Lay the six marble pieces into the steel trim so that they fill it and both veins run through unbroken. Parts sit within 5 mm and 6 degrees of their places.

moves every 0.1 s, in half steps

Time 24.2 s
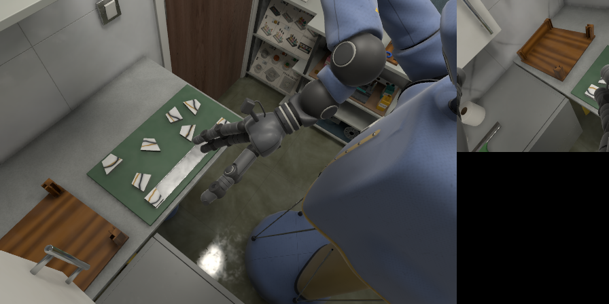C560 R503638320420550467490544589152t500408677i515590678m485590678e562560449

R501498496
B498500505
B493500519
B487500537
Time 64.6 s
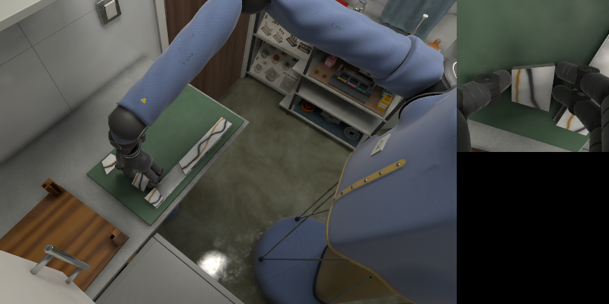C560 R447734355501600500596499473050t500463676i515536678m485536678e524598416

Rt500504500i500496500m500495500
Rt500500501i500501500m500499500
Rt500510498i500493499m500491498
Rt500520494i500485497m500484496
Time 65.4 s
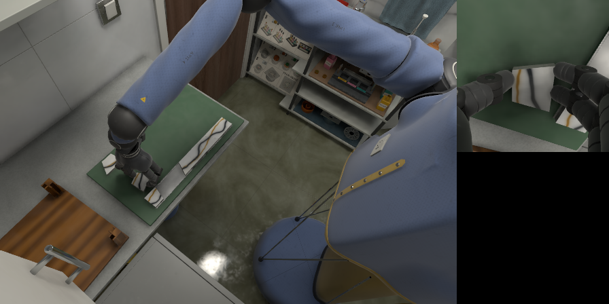C560 R447733355501600500596499473044t500467676i515533678m485533678e524597416

R513468495500506500500t500518494i500485496m500485496
R537468490502518500500
R561474485502528500500
R578490480500534500500e512500537
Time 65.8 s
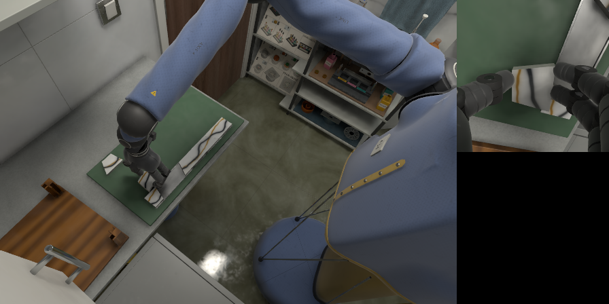C560 R456727353500600500591500459044t500466676i515533678m485533678e527593421

R582502479498536500500t500520494m500484496e510510539
R567508482498530498500
R546508488500522498500
R524504491500512498500
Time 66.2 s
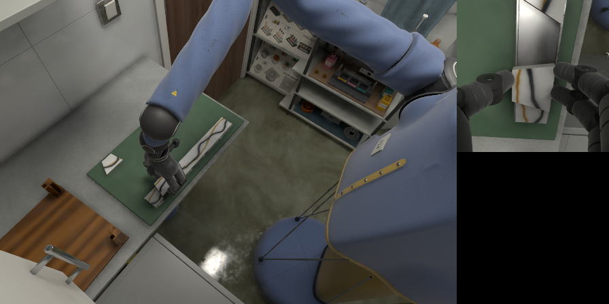C560 R469729350500600500581500441044t500466676i515533678m485533678e529595428

hold
hold
R500498498
R500500498
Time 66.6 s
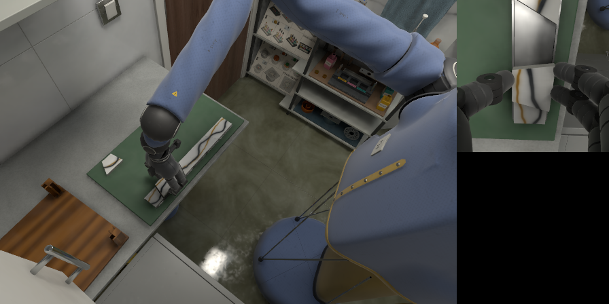C560 R469729350501600500581499441044t500466676i515533678m485533678e529595428

R500506498
R498510498
R499512496
R501512496
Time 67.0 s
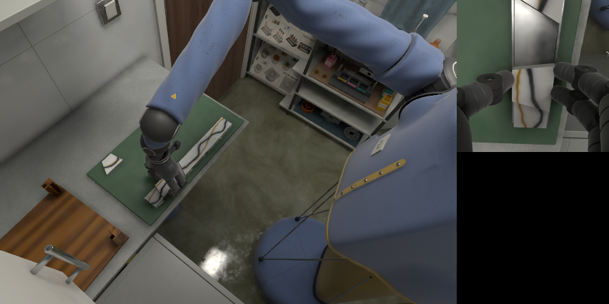C560 R469731350501600500581499441044t500466676i515533678m485533678e528597428

R501510496
R501508496
R501506496
R501504496
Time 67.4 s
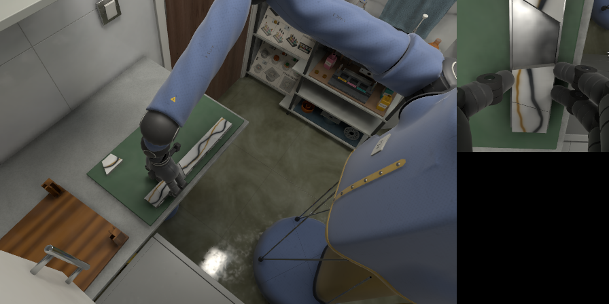C560 R469734350501600500581499441044t500466676i515533678m485533678e527599428

R499502496
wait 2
R500502498
Rt500514496i500488497m500488497
R500500498t500505499i500496499m500496499
Rt500499500i500501500m500501500
R500498498t500498500i500502500m500502500
R501496496t500497500i500503500m500503500
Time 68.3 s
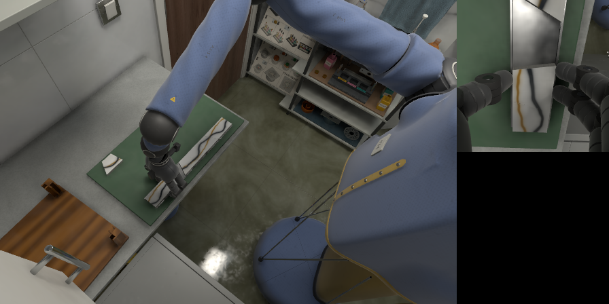C560 R468734350501600500581499441049t500464676i515535678m485535678e527599427

R501486496t500496500i500504500m500504500
R500474498t500490500i500509500m500509500
R491464502
R478460505i500505500
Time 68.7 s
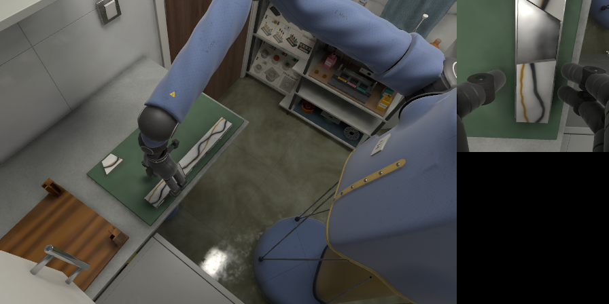C560 R468729350501600500581499441064t500456676i515543678m485543678e528596428

R451466518e500482484
R424474528
R402484536
R391494540
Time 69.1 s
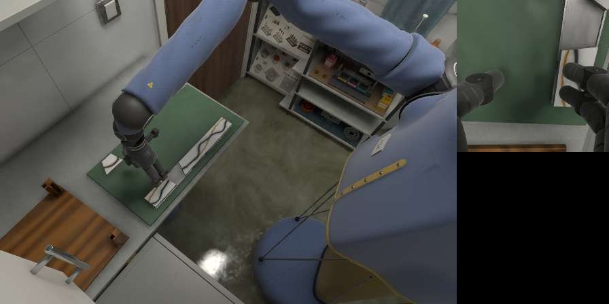C560 R450724357502600499581498441067t500454676i515544678m485544678e527594423

R384502542
R384508542e471536434
R395518540
R404520536503498505500e469564436
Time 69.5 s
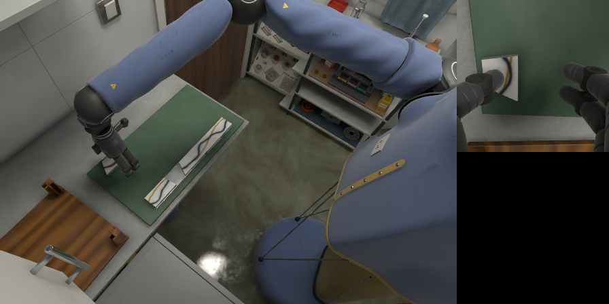C560 R429726365502600499581498441067t500454676i515544678m485544678e522601410

R429518525e475566454
R460514516e483552468
R484508507
hold
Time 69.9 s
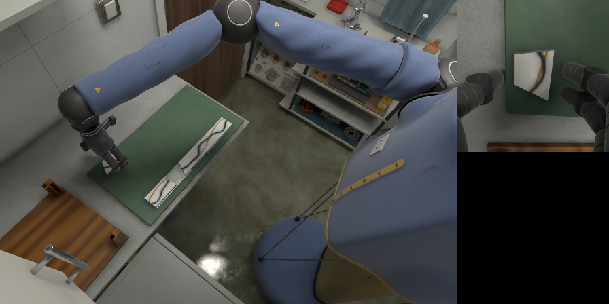C560 R417730369501600500581499442067t500454676i515544678m485544678e518610404

R502498498
hold
Rt500504500i500496500m500496500
R502506498t500505500i500495500m500495500
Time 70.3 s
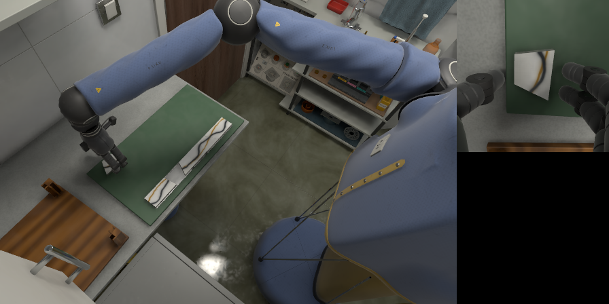C560 R417730369500600500581500442064t500456676i515542678m485543678e518610404

R502512500m500495500
R502516500498502500500t500506500i500496500m500495500
R502516498t500501500i500499500m500499500
R504514499500500500500t500506499i500495499m500495499
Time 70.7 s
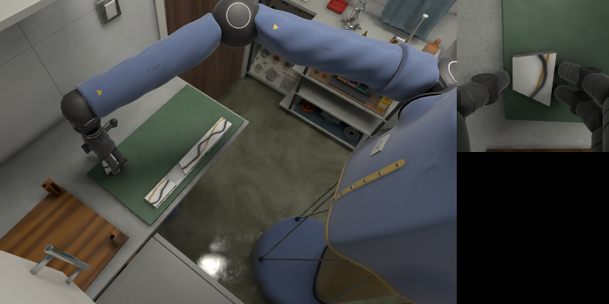C560 R417734369501600499581499441055t500461676i515539678m485538678e518613404

R502508498t500499500i500501500m500501500
R502502498i500501500m500501500
Rt500497501
hold
Rm500503500
Rm500503501
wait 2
Rm500503501
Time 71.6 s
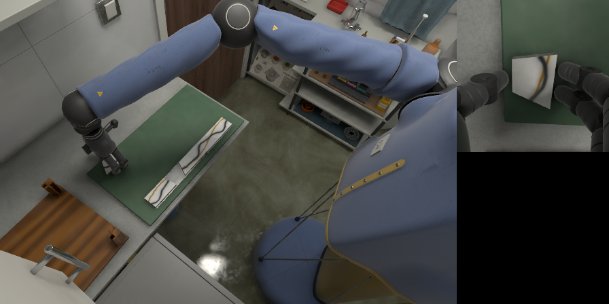C560 R417735369501600499581499441056t500459677i515539678m485538678e518614404

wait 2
R505500497t500505500i500496500m500496500
Rm500495500
R502500498t500505500i500496500m500495500
Rt500501500i500496500m500495500
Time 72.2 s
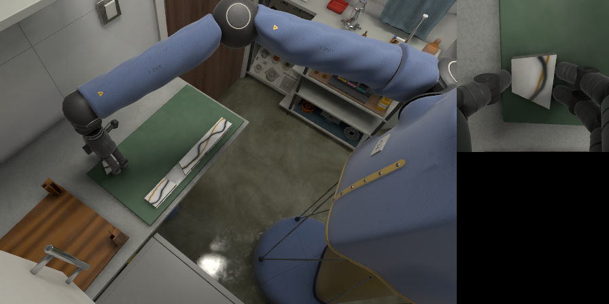C560 R418735369501600499581499441050t500463677i515535678m485536678e518614405

Ri500496501
Rt500505499i500498500m500497499
Rt500516496i500491498m500489498
Rt500526492i500483495m500483496
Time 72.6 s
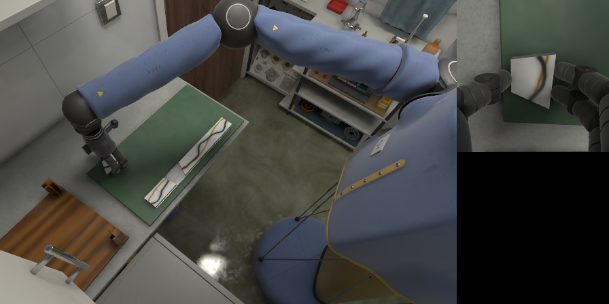C560 R418735369501600499581499441046t500464677i515533678m485533678e518614404

R502496498t500528490i500481494m500481494
R505486497t500527491m500481495
R505474497t500525492i500483496m500483496
R504462499500498500500t500522493i500485496m500485496
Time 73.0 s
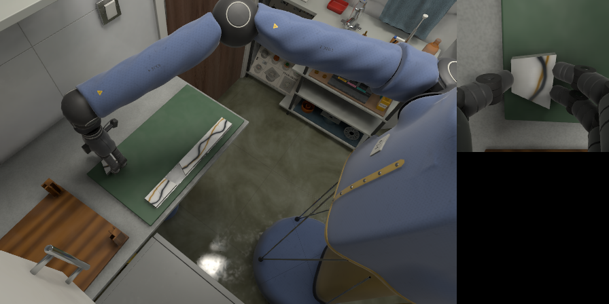C560 R418732369501600499581499441044t500466676i515532677m485532678e518612405

R509460498500490500500t500521494i500486496m500486496
R515462497500480500500t500520494
R523470497500466500500
R534482495500452500500
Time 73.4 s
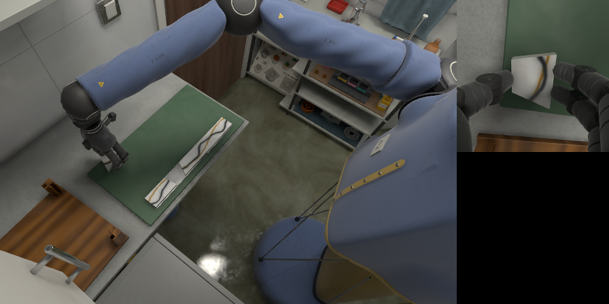C560 R420725369500600500589499454044t500466676i515532678m485533678e520605407

R545490491500436500500
R554494489500420500500e513470525
R560496489500408498500e515468524
R565498486500400498500e517456514
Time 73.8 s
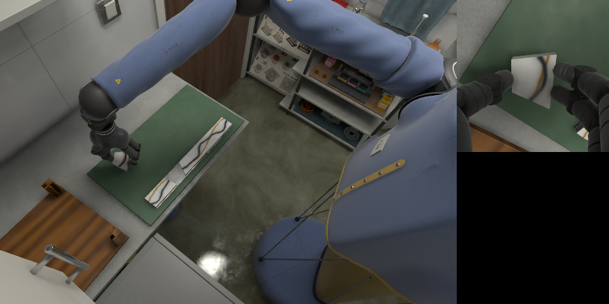C560 R431724367500600500600500509044t500466676i515532678m485533678e524596413

R567496486500398498500e521444507
R569496486498396498500e522442503
R569498484498396498500e523442497
R569498486500396500500
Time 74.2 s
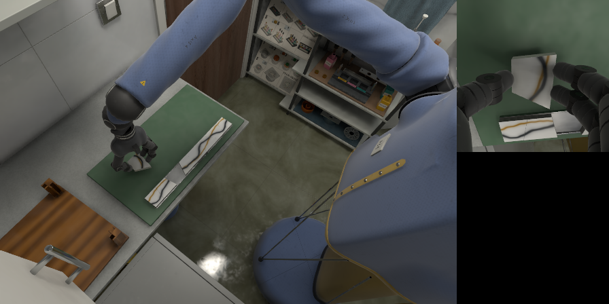C560 R445724364500600500565500576044t500466676i515532678m485533678e529582414

R567496486500396500500
R567496486500396498500
R567496486500396498500
R567498486500398498500
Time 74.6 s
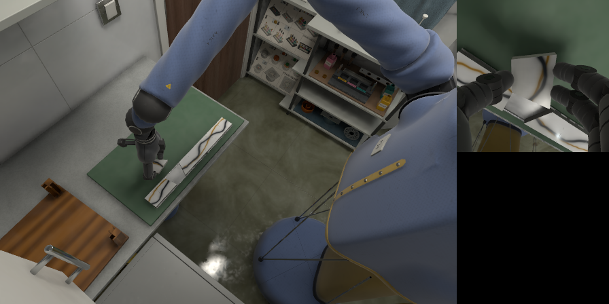C560 R460725362499600501493499600044t500466676i515532678m485533678e535569410

R562500487498404498500e516470491
R556506488498414498500e505506532
R547512492500428498500e495534558
R538518494500442498500e491532539
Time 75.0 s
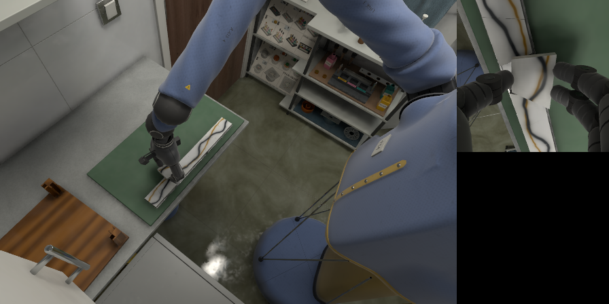C560 R472726360499600500435499576044t500466676i515532678m485533678e537567415

R526516493500460498500
R518512492500474500500
R510506492500486500500
hold
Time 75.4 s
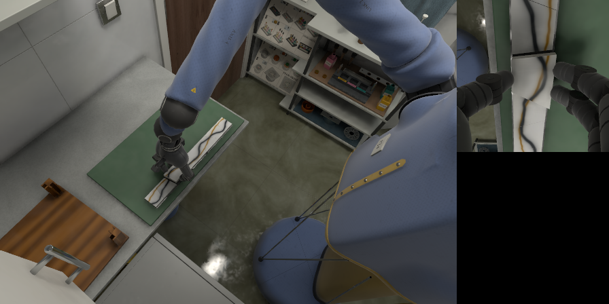C560 R476729359499600500420499560044t500466676i515532678m485533678e537568415

hold
hold
hold
R503502497
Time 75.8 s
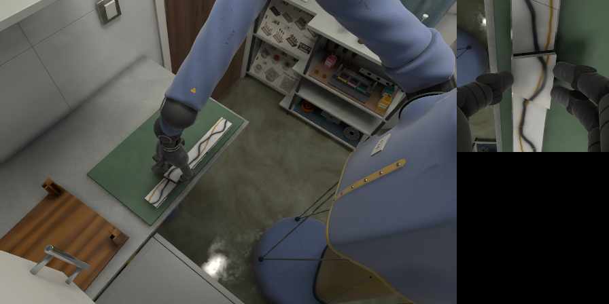C560 R476730359500600500420500560044t500466676i515532678m485533678e537568415

R503506497
R503512497
R500514498
R500512498
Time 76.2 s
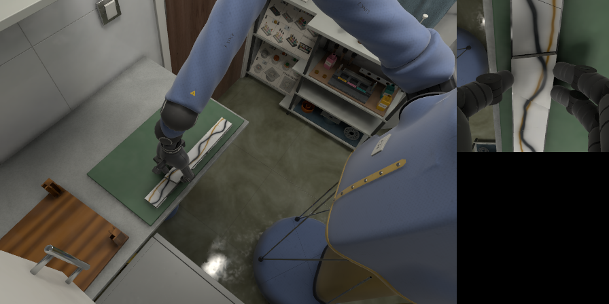C560 R476732359500600500420500560044t500466676i515532678m485533678e535570415

R500508498
R501506496
R501506496
hold
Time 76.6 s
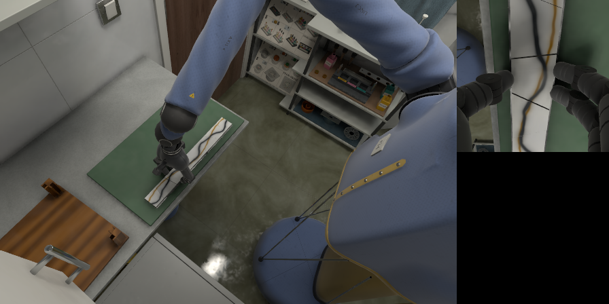C560 R476734359500600500420500560044t500466676i515532677m485533678e535571415

hold
Rt500516496i500488497m500489498
R500498498t500505499i500496499m500496499
Rt500499500i500501500m500501500
R500496498t500498500i500502500m500502500
R502492498t500497500i500503500m500503500
R502484498t500496500i500504500m500504500
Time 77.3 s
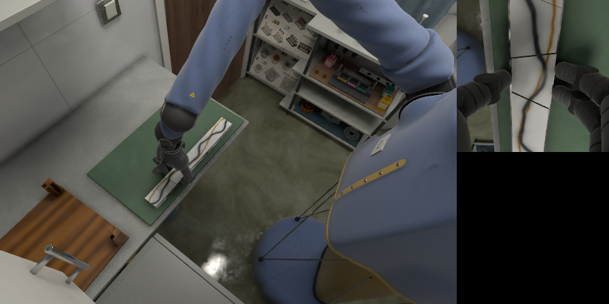C560 R476733359500600500420500560050t500462676i515535678m485536678e535571415

R501476496t500488500i500512500m500512500
R501466496t500486500i500514500m500514500
R502452498499500506500
R504438499499500514500
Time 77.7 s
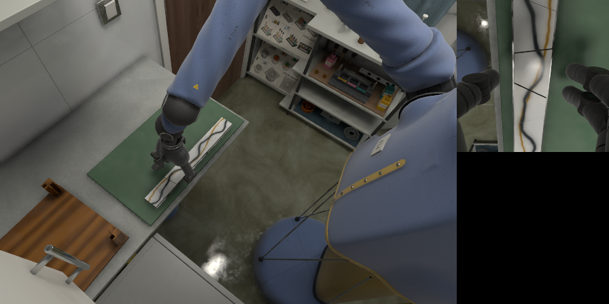C560 R476725359497600499420498560077t500449676i515549678m485549678e538566417

R506434499496500526500
R507434497496498536500
R506442499495500542500
R507446497494500548500e547462539
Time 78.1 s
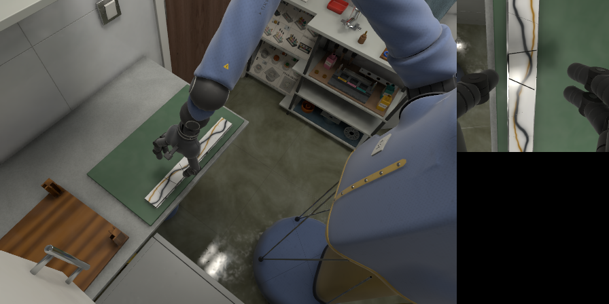C560 R476713359474596497422481560079t500448676i515550678m485550678e548555424

R506454499495500550500
R507458497495500550500
R505468495494500546500
R505474497495500542500
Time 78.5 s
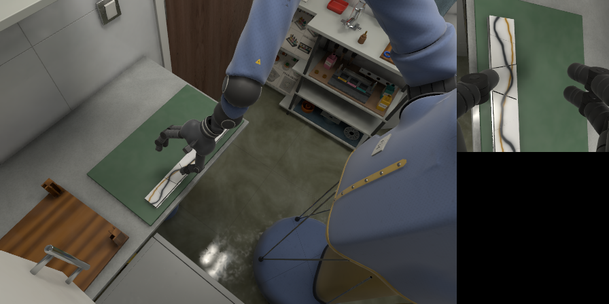C560 R477704359439579493435456562079t500448676i515550678m485550678e555550430

R504484499497500532500
R503490497498500520500
R501494496
hold
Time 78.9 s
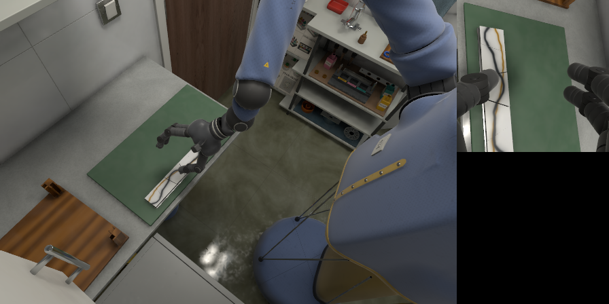C560 R477702359430571492441449562079t500448676i515550678m485550678e554552432

R500498498502500502500
hold
hold
hold
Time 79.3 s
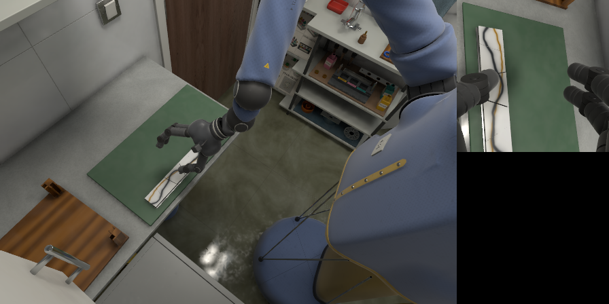C560 R477702360429570492441448562079t500448676i515550678m485550678e554552432

hold
R501498496
hold
hold
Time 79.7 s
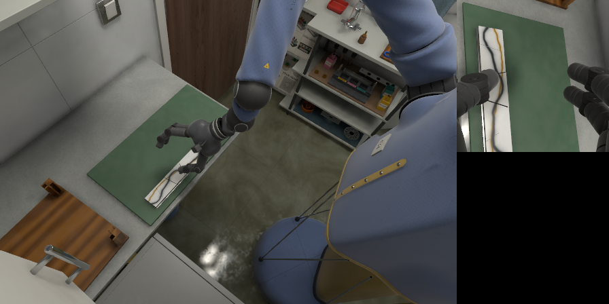C560 R477702359429570492441448562079t500448676i515550678m485550678e554552432

R501498496
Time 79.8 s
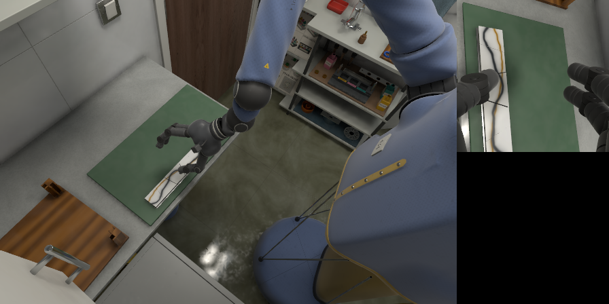C560 R477702359429570492441448562079t500448676i515550678m485550678e554552432

hold
hold
hold
hold
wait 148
done
